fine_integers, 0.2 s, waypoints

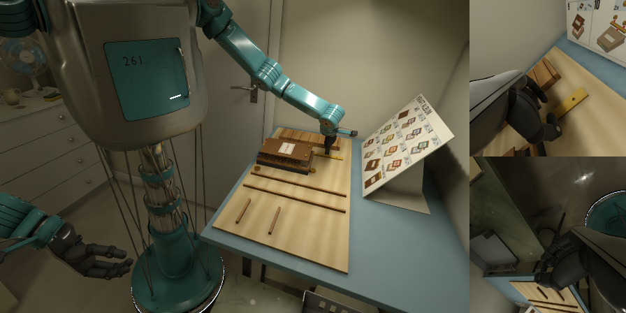R 369 -242 116, 70 72 -2, -4 1 -100, 24, tips 15 27 124, 21 67 125, 5 66 125. L 360 605 34, 0 0 -100, 43 -90 0, 13, tips 17 -27 106, 17 -67 108, 6 -44 74. Base. Camera 741 -268 540, -64 57 -52, 67 74 -1
36934,-24235,11582,-14883,6390,-5674,2416,1474,2725,12448,2146,6658,12512,456,6625,12534,36022,60527,3368,-30633,-6888,21,1311,1713,-2709,10621,1727,-6678,10757,614,-4362,7435,0,0,0

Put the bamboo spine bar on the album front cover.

36925,-24213,11541,-14882,6389,-5674,2460,1471,2737,12448,2128,6702,12519,461,6562,12529,36062,60514,2309,-30666,-6644,41,1337,1716,-2677,10671,1689,-6686,10757,610,-4371,7434,-3,-3,1
